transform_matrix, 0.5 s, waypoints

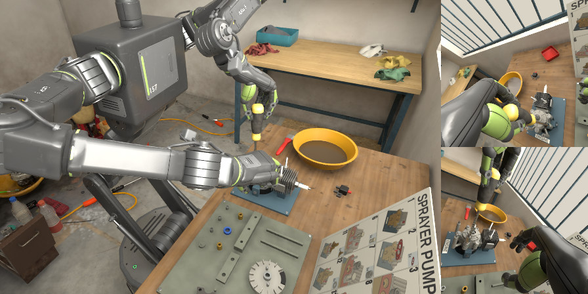R 479 -175 1017, 3 35 -94, 54 78 31, 47, tips 15 16 124, 24 78 126, 6 78 126, -10 40 66, -21 39 60. L 424 -38 1111, 0 1 -100, -77 -64 -1, 22, tips 16 -27 124, 21 -63 126, 4 -66 125, -13 -57 122, -28 -59 109. Base. Camera 627 -635 1476, -37 71 -60, 89 45 -2
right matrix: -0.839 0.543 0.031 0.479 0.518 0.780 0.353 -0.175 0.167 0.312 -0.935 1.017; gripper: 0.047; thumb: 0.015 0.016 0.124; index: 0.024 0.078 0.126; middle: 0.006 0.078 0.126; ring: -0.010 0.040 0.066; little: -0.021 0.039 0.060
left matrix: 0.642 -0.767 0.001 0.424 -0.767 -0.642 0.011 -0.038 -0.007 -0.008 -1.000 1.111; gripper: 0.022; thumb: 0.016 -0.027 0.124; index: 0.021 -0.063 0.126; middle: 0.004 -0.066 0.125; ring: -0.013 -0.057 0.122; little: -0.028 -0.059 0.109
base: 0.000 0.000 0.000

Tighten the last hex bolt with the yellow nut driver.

right matrix: -0.839 0.543 0.031 0.479 0.518 0.779 0.353 -0.176 0.167 0.312 -0.935 1.017; index: 0.024 0.078 0.125
left matrix: 0.600 -0.800 0.000 0.425 -0.800 -0.600 0.013 -0.035 -0.010 -0.008 -1.000 1.110; gripper: 0.008; thumb: 0.017 -0.053 0.115; index: 0.020 -0.046 0.120; middle: 0.005 -0.055 0.121
